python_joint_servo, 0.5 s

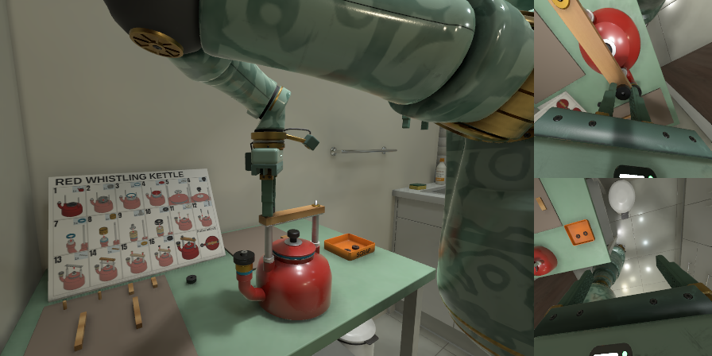R joints 164 51 -138 110 -86 108 -172, 381 -297 410, 3 1 -100, -1 -100 -1, 110. L joints 126 69 -122 128 -113 98 -107, 358 307 219, 0 0 -100, -74 67 0, 24. Torso joints 389. Base. Camera -42 570 345, 83 -54 -13, -54 -84 0
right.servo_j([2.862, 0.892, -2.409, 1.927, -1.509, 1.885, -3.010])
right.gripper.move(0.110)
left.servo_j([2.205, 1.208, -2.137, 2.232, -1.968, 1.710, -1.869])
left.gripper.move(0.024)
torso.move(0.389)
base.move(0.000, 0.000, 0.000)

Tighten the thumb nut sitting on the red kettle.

right.servo_j([2.861, 0.892, -2.409, 1.926, -1.509, 1.885, -3.010])
left.servo_j([2.202, 1.207, -2.135, 2.231, -1.969, 1.710, -1.931])
left.gripper.move(0.014)
